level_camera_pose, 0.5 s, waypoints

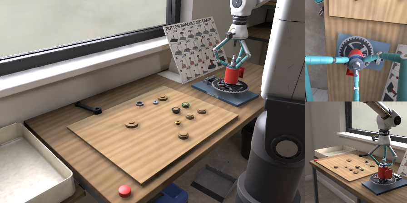R 354 415 1103, 0 100 0, -35 0 94, 46, tips 0 -30 167, 26 14 167, -25 15 168. Base. Camera 532, 0 46 89, 100 0 0
R588604526500600500465500594046t500500500i500500500m500500500 B500500500

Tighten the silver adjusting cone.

R589604526499600500472500596020t500506500i493496500m508495500
